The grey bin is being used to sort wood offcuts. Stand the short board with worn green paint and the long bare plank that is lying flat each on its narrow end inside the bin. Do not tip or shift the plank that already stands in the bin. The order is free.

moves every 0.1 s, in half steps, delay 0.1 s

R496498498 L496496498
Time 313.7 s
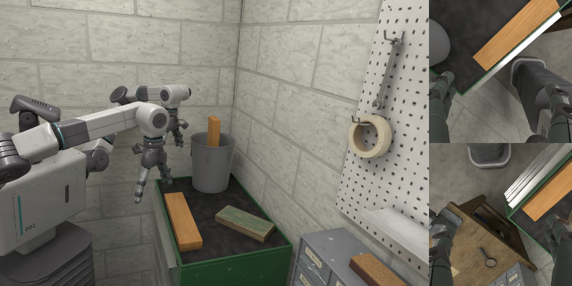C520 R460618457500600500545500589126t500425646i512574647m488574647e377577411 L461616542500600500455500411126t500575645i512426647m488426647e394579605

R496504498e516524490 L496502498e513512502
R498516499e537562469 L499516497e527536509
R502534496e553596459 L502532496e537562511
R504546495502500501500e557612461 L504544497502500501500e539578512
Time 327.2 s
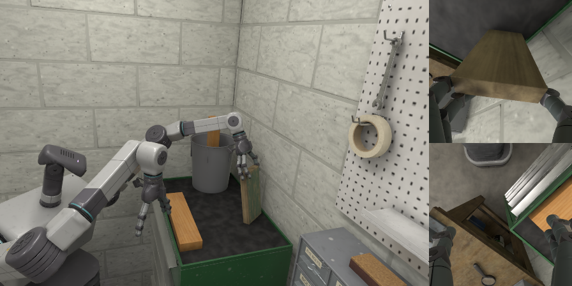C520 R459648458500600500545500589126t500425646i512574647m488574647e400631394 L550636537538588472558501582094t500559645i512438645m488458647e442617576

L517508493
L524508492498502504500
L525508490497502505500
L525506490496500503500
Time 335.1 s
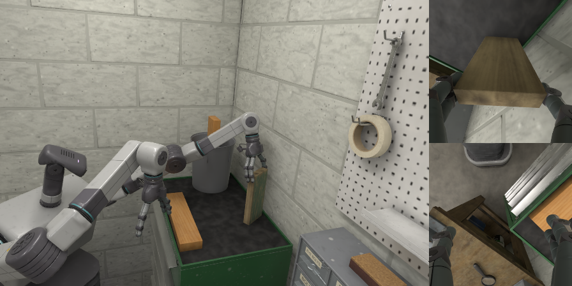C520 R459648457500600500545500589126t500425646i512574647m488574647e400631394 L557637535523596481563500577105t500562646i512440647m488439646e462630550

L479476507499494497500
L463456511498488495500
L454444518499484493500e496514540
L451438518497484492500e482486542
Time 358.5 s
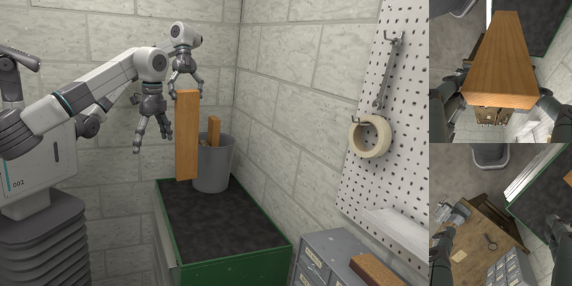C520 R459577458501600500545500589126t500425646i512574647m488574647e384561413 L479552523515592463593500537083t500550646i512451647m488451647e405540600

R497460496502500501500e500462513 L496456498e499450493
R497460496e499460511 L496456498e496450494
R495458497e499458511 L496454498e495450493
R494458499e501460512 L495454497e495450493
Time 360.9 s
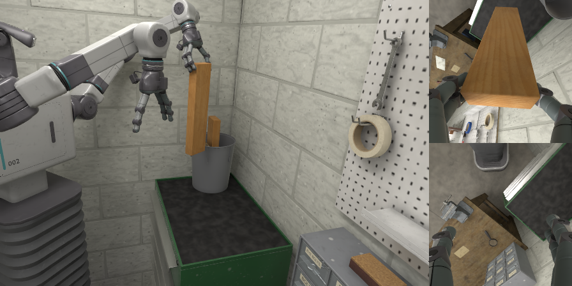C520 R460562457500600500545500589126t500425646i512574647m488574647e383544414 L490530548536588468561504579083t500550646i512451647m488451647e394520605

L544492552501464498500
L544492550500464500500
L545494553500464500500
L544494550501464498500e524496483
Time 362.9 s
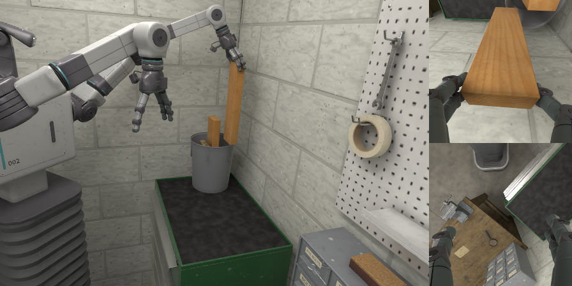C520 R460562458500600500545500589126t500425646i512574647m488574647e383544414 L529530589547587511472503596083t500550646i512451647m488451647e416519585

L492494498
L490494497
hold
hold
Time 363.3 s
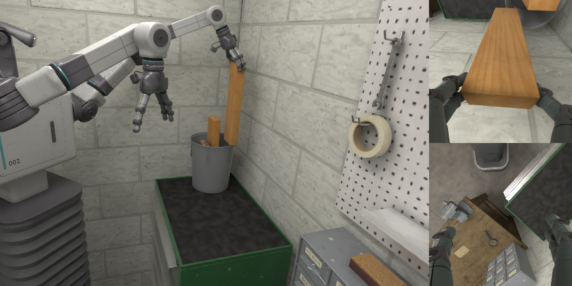C520 R460562458500600500545500589126t500425646i512574647m488574647e383544414 L529530588547587511472503596083t500550646i512451647m488451647e415519586

hold
L488494516
L481494540
L473494560
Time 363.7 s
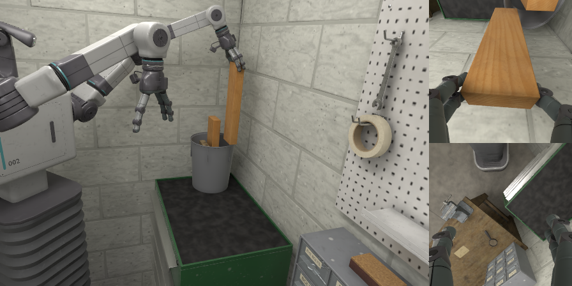C520 R460562457500600500545500589126t500425646i512574647m488574647e383544414 L528530593547587511472503596083t500550646i512451647m488451647e414520588

L469494567499500497500
L467494573
L469498569
L472518558500498500500
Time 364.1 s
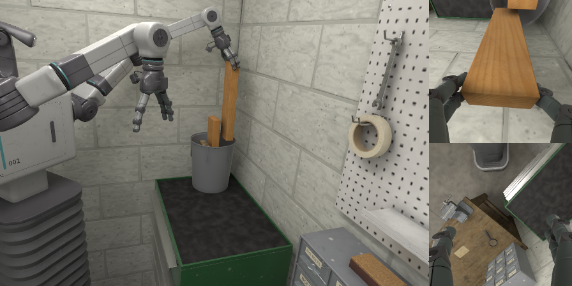C520 R460562458500600500545500589126t500425646i512574647m488574647e383544414 L523531609548587510472504596083t500550646i512451647m488451647e409522596

L479542539
L488564516
L492574503
L493564497
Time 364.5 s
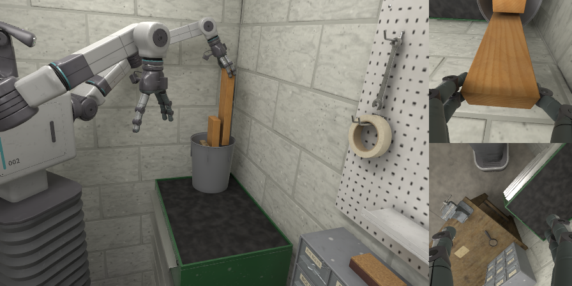C520 R460562457500600500545500589126t500425646i512574647m488574647e383544414 L521545614548587511471504596083t500550646i512451647m488451647e403526606

L491542496
L491520496
hold
hold
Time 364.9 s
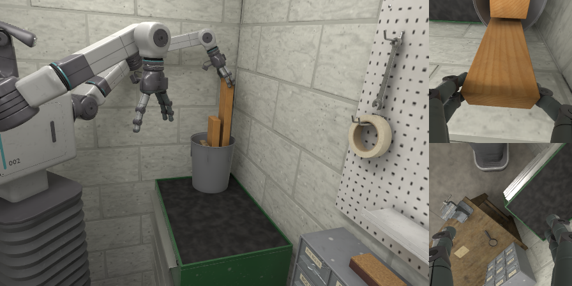C520 R460562458500600500545500589126t500425646i512574647m488574647e383544414 L521552614548587511471504596083t500550646i512451647m488451647e401528609

hold
L495492497
hold
L494492499
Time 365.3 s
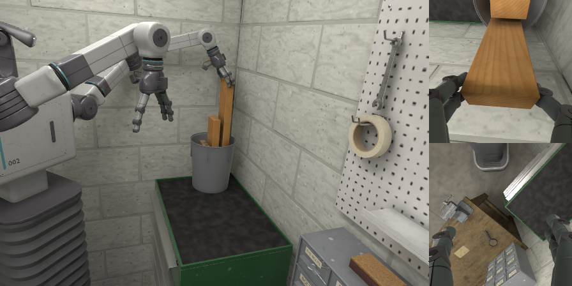C520 R460562457500600500545500589126t500425646i512574647m488574647e383544414 L521552614548587511471504596083t500550646i512451647m488451647e401528609

L494490499
hold
hold
hold
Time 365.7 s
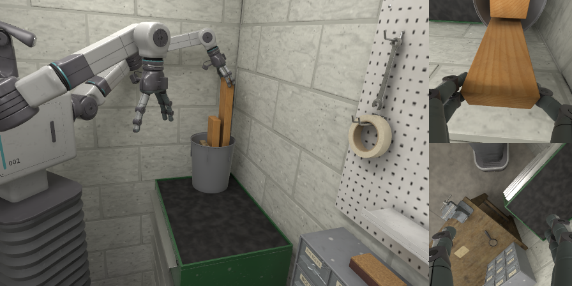C520 R460562458500600500545500589126t500425646i512574647m488574647e383544414 L521552614548587511471504596083t500550646i512451647m488451647e402528608

Le503496495
Le498478481
Le493466472
Le494464466
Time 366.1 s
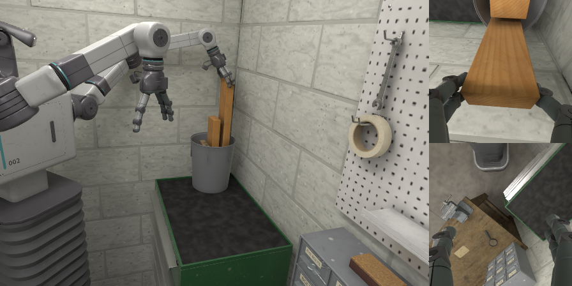C520 R460562458500600500545500589126t500425646i512574647m488574647e383544413 L521552614548587511471504596083t500550646i512451647m488451647e400524605

Le497466465
Le499466462
Le501468461
Le504472460
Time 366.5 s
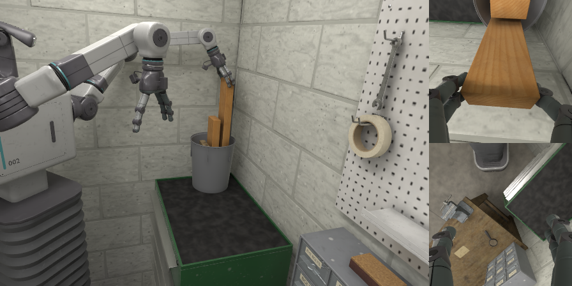C520 R460562457500600500545500589126t500425646i512574647m488574647e383544413 L521552614548587511471504596083t500550646i512451647m488451647e399518600

Le507474459
hold
L495492497501500498500
L492494498
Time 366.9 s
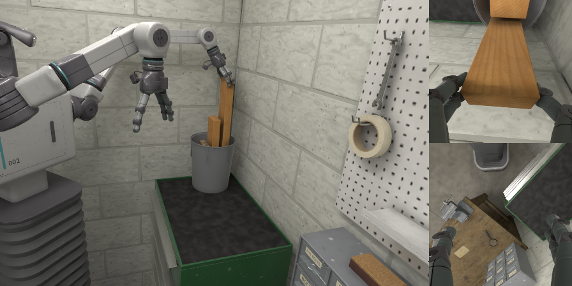C520 R460562457500600500545500589126t500425646i512574647m488574647e383544414 L521552614548587511471504596083t500550646i512451647m488451647e398512592

hold
hold
L495512497
L495534497e504518520
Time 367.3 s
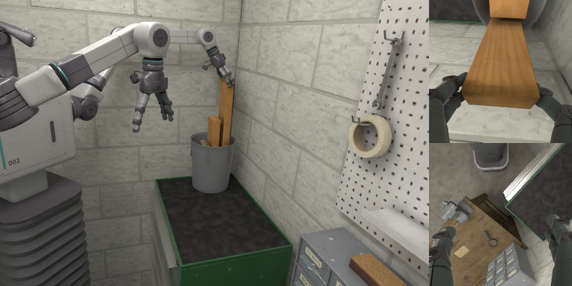C520 R460562458500600500545500589126t500425646i512574647m488574647e383544414 L520552614549587511471504596083t500550646i512451647m488451647e398512592

L495558497e503530539
L495576497500498500500e501542552
L492584498e502546555
L492582498500500500500e505538540
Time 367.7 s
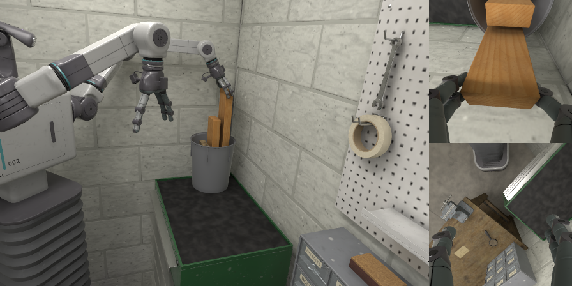C520 R460562457500600500545500589126t500425646i512574647m488574647e383544414 L520568614548587511470504595083t500550646i512451647m488451647e397517600

L493576497
L492568494
L492560494
L493554497
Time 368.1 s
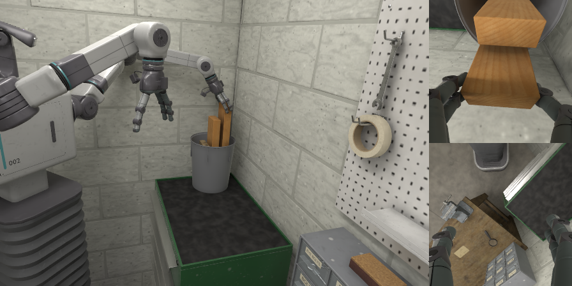C520 R460562457500600500545500589126t500425646i512574647m488574647e383544413 L520587614548587511470504595083t500550646i512451647m488451647e397523606

L495548497
L494544499
L494532499
L494518499
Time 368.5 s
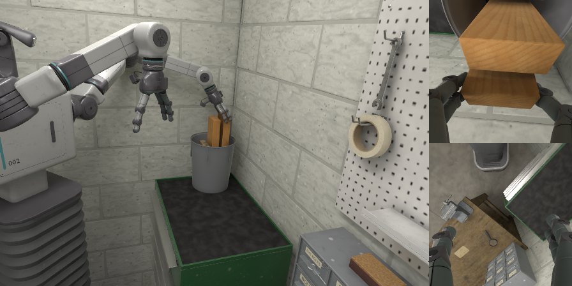C520 R460562458500600500545500589126t500425646i512574647m488574647e383544414 L520598614548587511470504595083t500550646i512451647m488451647e399526608

L495512497
L495510497
L495504497
hold
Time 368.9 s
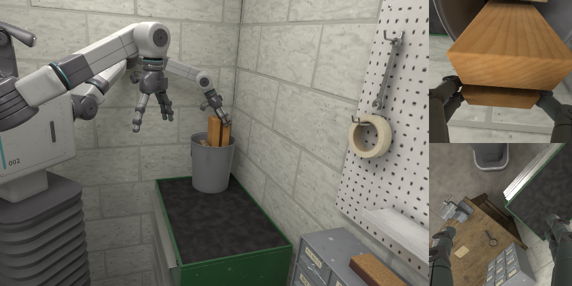C520 R460562457500600500545500589126t500425646i512574647m488574647e383544413 L520602614548587511470504595083t500550646i512451647m488451647e400527608

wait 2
L494496499t500482499i500514499m500514500
Lt500501500i500500501m500500501
L495496497i500499500m500499500
Lt500501500i500499500m500499500
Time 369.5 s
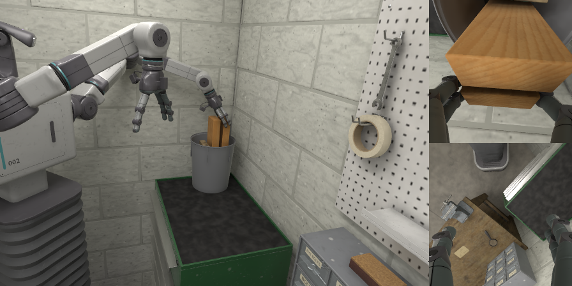C520 R460562457500600500545500589126t500425646i512574647m488574647e383544414 L520602614548587511470504595087t500552646i512449647m488449647e400527608

Lt500501500i500499500m500499500
Lt500502500i500498500m500498500
Lt500509500i500491500m500491500
Lt500513500i500487500m500487500
Lt500512500
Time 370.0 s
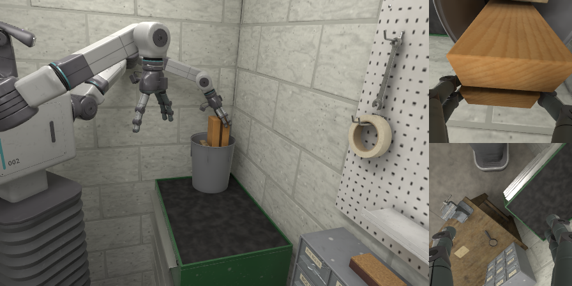C520 R460562458500600500545500589126t500425646i512574647m488574647e383544414 L520602614548587511470504595097t500558646i512443647m488443647e400527608

hold
hold
hold
hold
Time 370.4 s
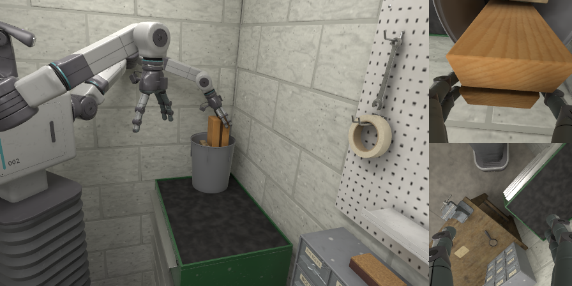C520 R460562458500600500545500589126t500425646i512574647m488574647e383544414 L520602614548587511470504595115t500567646i512435647m488435647e400527608

hold
L494486499t500499500
L490466497
L485446495
L482434491
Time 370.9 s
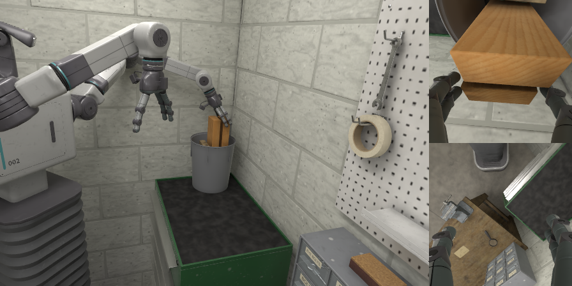C520 R460562458500600500545500589126t500425646i512574647m488574647e383544414 L519599614548587511470504595115t500567646i512435647m488435647e399526608

L481434475
L483440447
L486454420e497486488
L489468399e504502500
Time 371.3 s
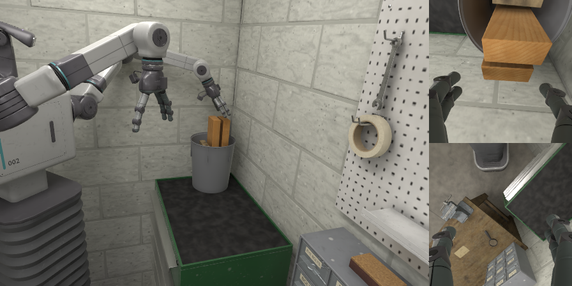C520 R459562458500600500545500589126t500425646i512574647m488574647e383544414 L516585606548587511470504595114t500566646i512435647m488435647e394519604

L493478396e514510503
L493480395e521510499
L493480405e521504493
L491484427e520504492
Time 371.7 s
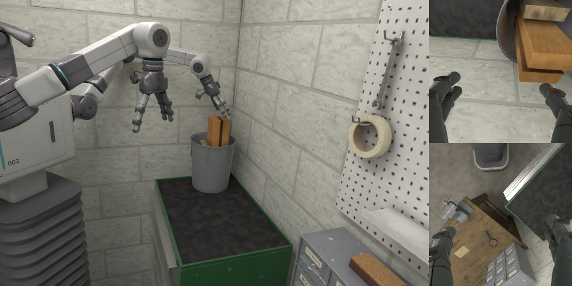C520 R460562457500600500545500589126t500425646i512574647m488574647e383544414 L515581586548587511470504595114t500566646i512435647m488435647e396520604

L491488454e515506496
hold
L495496496
hold
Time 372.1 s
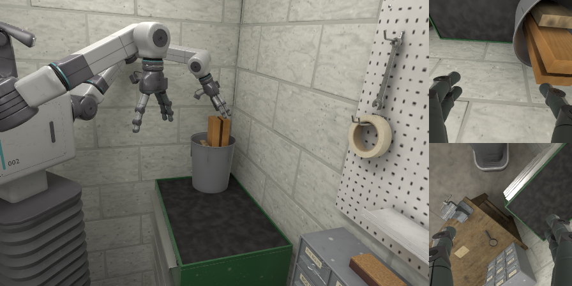C520 R460562457500600500545500589126t500425646i512574647m488574647e383544414 L514579575548587511470504595115t500566646i512435647m488435647e398520603

hold
hold
hold
hold
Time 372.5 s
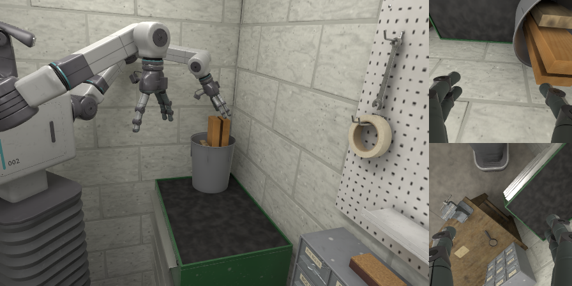C520 R460562458500600500545500589126t500425646i512574647m488574647e383544414 L514580575548587511470504595114t500566646i512435647m488435647e398520603

hold
hold
hold
hold
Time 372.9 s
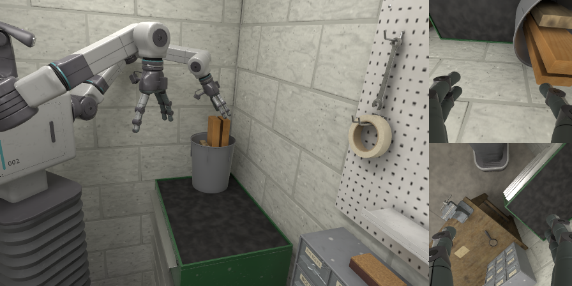C520 R460562457500600500545500589126t500425646i512574647m488574647e383544414 L514579575548587511470504595115t500566646i512435647m488435647e398520603

hold
hold
hold
hold
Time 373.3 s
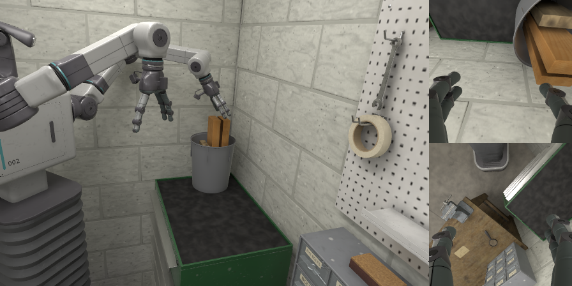C520 R460562458500600500545500589126t500425646i512574647m488574647e383544414 L514580575548587511470504595114t500566646i512435647m488435647e398520603

done
